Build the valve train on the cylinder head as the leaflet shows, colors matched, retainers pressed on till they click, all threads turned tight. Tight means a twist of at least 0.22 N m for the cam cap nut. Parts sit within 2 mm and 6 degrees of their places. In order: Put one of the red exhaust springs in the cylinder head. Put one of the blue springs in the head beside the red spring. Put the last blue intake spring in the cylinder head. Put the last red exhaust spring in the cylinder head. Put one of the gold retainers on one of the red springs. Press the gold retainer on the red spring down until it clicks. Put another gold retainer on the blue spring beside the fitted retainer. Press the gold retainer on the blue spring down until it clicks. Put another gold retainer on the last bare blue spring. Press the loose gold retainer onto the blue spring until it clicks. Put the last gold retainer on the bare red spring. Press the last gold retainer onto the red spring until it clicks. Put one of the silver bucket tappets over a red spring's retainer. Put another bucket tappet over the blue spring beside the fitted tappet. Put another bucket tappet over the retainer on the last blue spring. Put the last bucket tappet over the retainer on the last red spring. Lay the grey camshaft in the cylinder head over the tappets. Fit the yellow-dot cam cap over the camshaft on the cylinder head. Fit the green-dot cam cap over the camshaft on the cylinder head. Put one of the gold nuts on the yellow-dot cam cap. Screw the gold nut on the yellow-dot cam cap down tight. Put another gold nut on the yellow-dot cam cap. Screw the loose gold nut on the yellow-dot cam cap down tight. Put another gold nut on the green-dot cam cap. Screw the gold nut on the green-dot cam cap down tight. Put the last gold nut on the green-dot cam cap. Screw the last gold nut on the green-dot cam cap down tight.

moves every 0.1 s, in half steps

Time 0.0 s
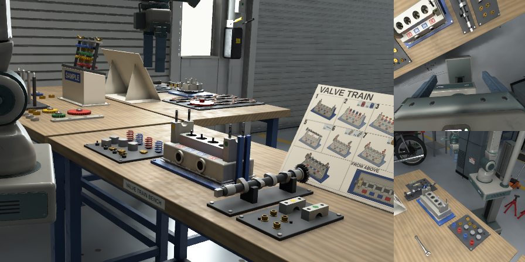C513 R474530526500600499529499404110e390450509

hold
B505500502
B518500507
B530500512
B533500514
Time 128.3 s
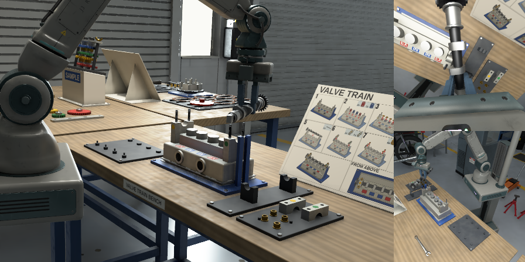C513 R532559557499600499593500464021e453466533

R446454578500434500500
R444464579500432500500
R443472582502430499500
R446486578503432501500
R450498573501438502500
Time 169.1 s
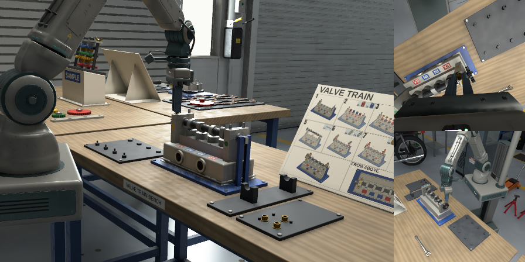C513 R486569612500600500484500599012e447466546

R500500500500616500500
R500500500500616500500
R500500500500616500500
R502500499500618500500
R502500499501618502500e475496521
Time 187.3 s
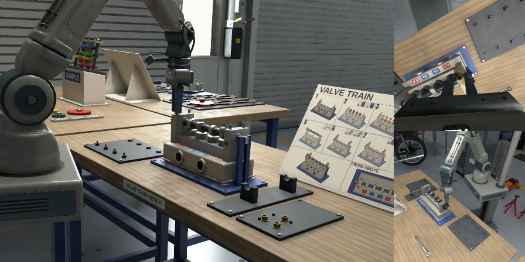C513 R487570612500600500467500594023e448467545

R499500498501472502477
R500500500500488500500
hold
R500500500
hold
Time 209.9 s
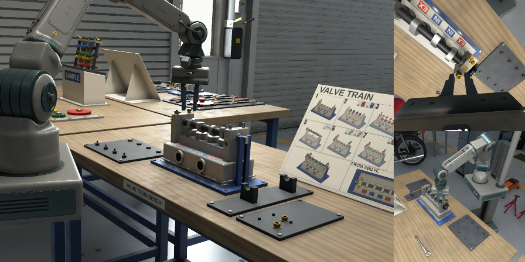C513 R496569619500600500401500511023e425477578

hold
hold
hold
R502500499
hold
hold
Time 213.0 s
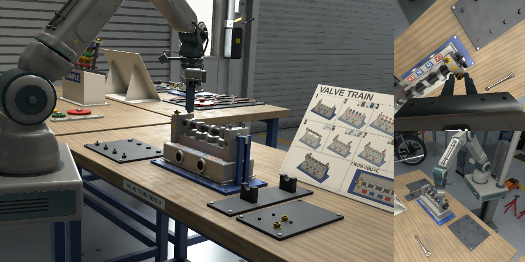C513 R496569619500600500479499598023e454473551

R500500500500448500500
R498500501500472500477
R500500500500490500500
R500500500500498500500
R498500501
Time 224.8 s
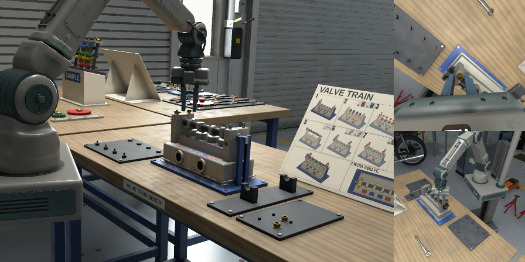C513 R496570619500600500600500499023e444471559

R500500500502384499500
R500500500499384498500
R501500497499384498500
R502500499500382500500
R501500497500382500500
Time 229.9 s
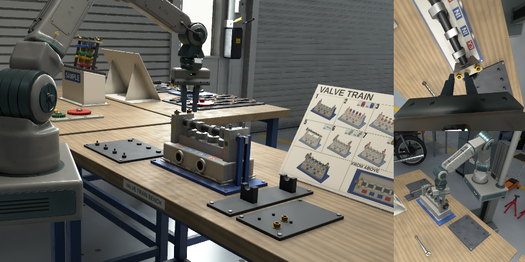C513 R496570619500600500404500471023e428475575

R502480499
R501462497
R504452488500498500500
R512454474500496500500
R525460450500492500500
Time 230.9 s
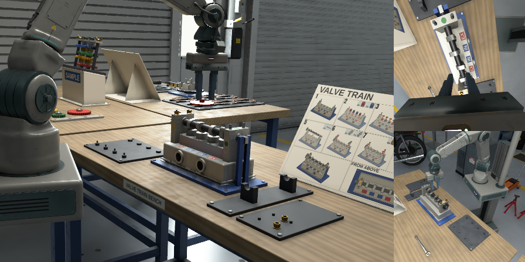C513 R508557593500600500410500455029e432466560

R547516403500482500500
R545520404498482501500
R546522406499482498500
R545526407499484498500
R544528405500484500500
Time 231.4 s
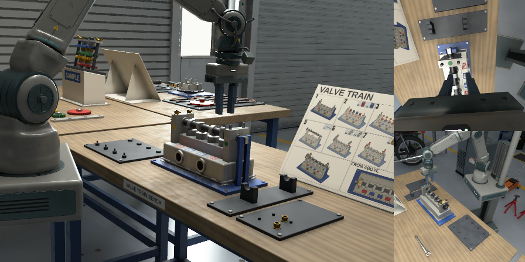C513 R519562569500600500418500442029e441466552

R546528406500482500500e543512482
R546530406499482498500
R544532405499484498500
R544532405500484500500
R545536407500484500500
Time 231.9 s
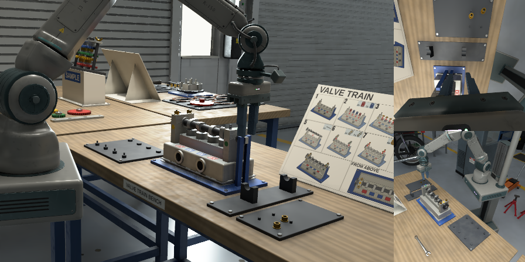C513 R532571540499600500430499429029e455470545

R544538410499484498500
R542540411499484498500
R541544412500484500500
R542550414500484500500
R540556417499486498500
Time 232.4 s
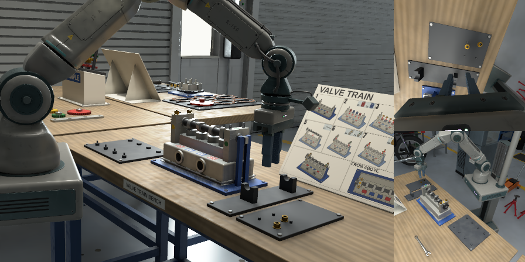C513 R544583516499600500442499419029e470479535

R534558428499486498500
R525558446499490498500
R517556463499494498500
R510544479500496500500
R505532492
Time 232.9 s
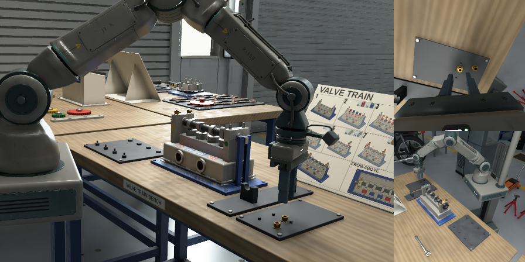C513 R550597503499600499449499414029e481490527

R502516499
hold
hold
hold
R497514499499518498500
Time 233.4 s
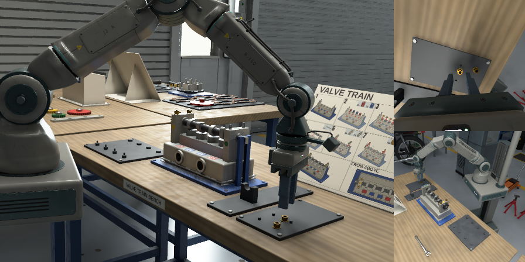C513 R550600502499600500449499414029e482491527

R497528499499534498500
R497532499500526500500
R499526498
R499518498
R500510500
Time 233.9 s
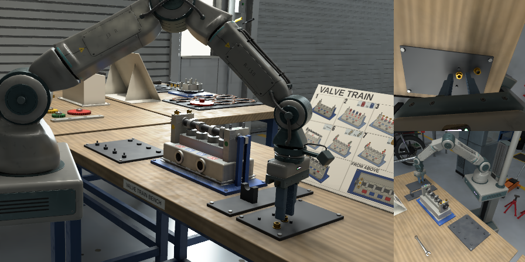C513 R549607502500600499435499424029e484495528

R500506500
R500504500500500500471
hold
hold
hold
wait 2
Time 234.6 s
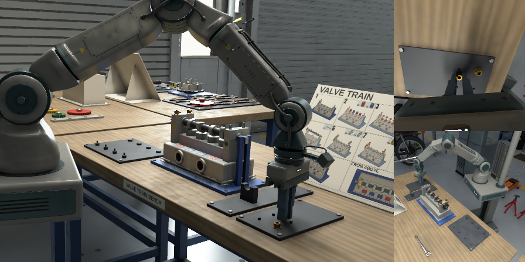C513 R550608502500600499436499424012e484495528

R500480500e493492507
R498460501500498500500e485480510
R495446508500486500500
R492442517500470500500
R487440532500448500500
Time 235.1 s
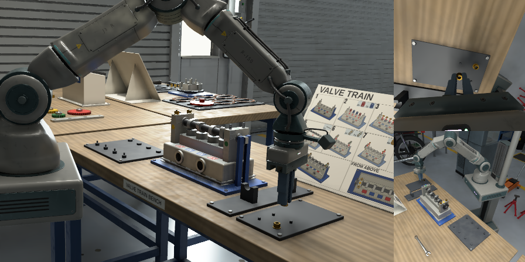C513 R549598504500600499445499417012e480489530

R482440542500428500500
R478444547500416500500
R478448547498412501500
R478452550498412501500
R478456550500410500500
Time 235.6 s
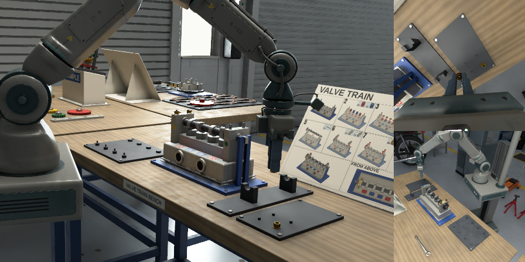C513 R544583517500600499519499402012e469477529

R478458550501410502500
R478458550501412502500
R478460550500412500500
R477462548500410500500
R477462548500410500500
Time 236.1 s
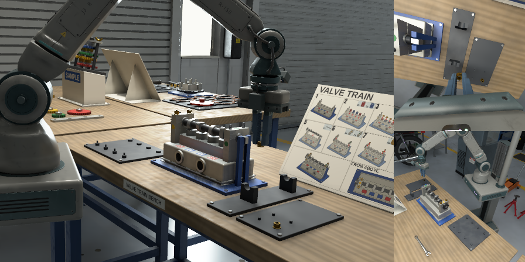C513 R537571531500600500586500450012e460469526

R479464549500410500500
R479466552500410500500
R479468552500412500500
R478470550500412500500e481490503
R476474551500410500500e483492504
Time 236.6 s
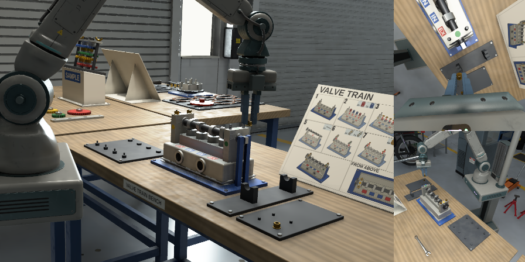C513 R532563543500600499597500524012e454465525

R477480553500410500500e487492501
R479484549500410500500
R479490549501410502500
R478500547501414502500
R480514544500422500500
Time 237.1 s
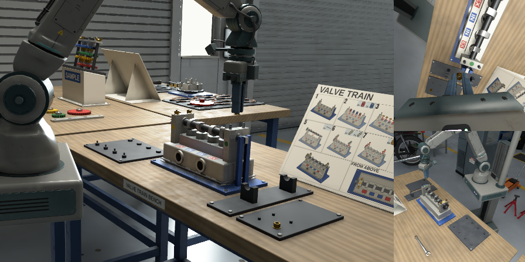C513 R526559558499600500539501592012e452464525

R483524537500434500500
R489528524500460500500
R495526508500484500500
R500516500502494499500
hold
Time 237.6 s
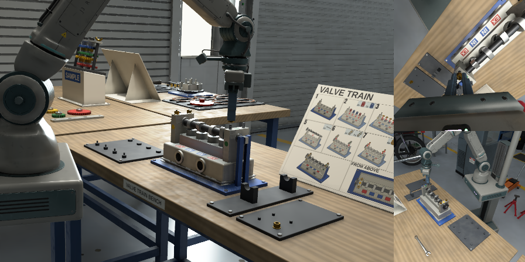C513 R523565564500600499506501600012e455465526

R500500500
hold
R499500503
hold
hold
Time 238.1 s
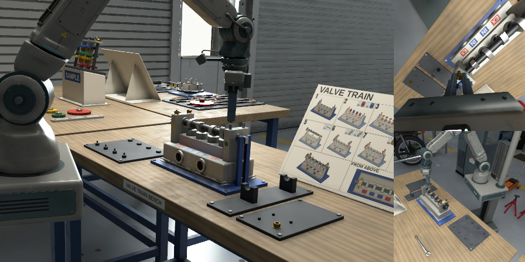C513 R523565564500600500506500600012e455465526

R499502498
R499508498
R500516500
R500516500
hold
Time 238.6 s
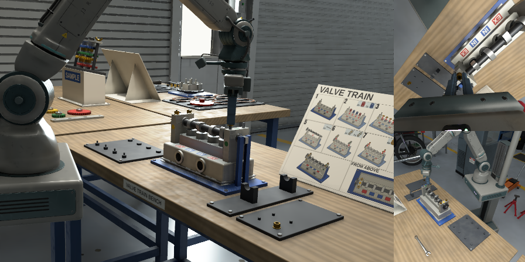C513 R523568564500600500506500600012e456466526

hold
hold
R500506500498500501500
R500510500498508501500
R500508500500550500500
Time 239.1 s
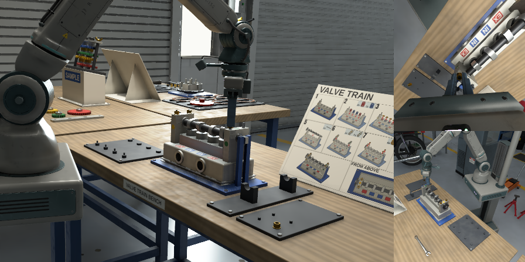C513 R523569564500600499513501599012e456466526

R500504500499594498500
R500504500500614500500
R499504498500618500500
R499504498500618500500
R499504498500618500500
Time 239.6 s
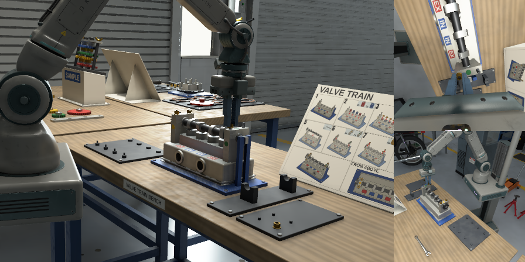C513 R523569564500600500593500537012e454466532

R497504499499618498500
R499504498500620500500
R496504498500620500500e487502532
R496504498500618500500
R497502499498618501500
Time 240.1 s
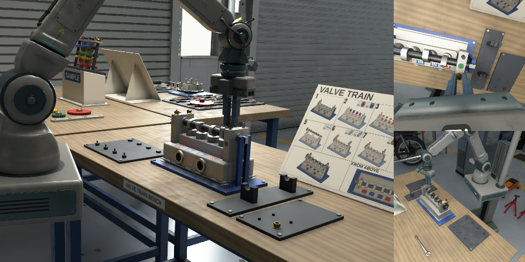C513 R523569564501600499575499433012e450466539

R497502499499618503500
R497502499500618500500
R496502500500618500500
R496502500500618500500
R496502500501618502500
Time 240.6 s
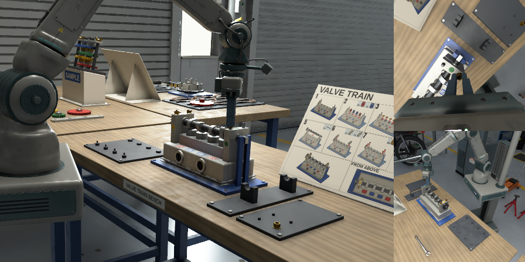C513 R523569564501600498473499404012e447467546

R497502502501618502500e489508535
R497502502500618500500
R498502504500618500500
R498502504501618502500
R498502504501618502500
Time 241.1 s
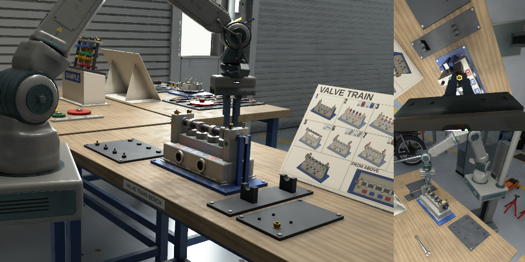C513 R523569564500600498402500482012e445469555

R498502504500614500500
R498502504500598500500
R499502503502578499500
R499502503502552499500
R500502504500530500511e496510517
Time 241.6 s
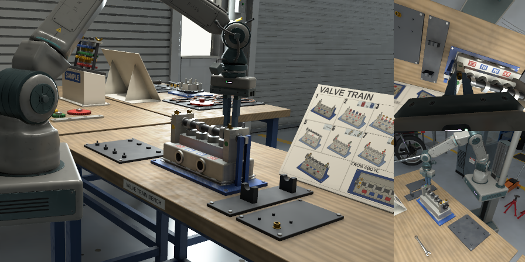C513 R523569564500600499415501552017e443472562

hold
hold
R501498497
hold
hold
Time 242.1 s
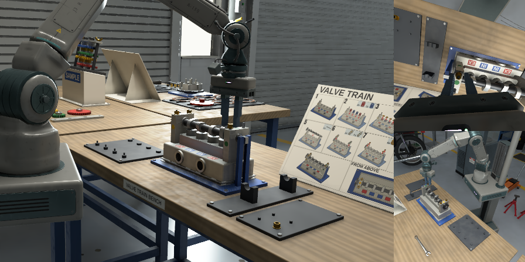C513 R523569564500600498416501554023e443473563

R499500498503452501500
R500498496503402501500
R500498496502384499500
R499498498502384499500
R500500500499384498500
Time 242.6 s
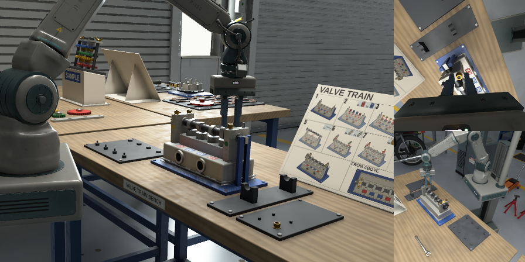C513 R523569564500600500403500478023e445469555

R500500500499382498500
R500500500500382500500
R499498498500384500500
R500500500500384500500
R498500501502382499500
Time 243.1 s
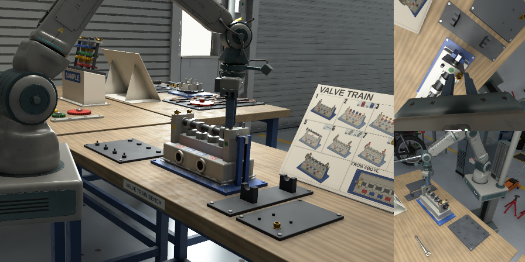C513 R523569564500600500488500401023e448467546

R500500500501382497500
R499500498499384498500
R500500500499384498500e508498483
R501498502500382500500
R498498501500382500500
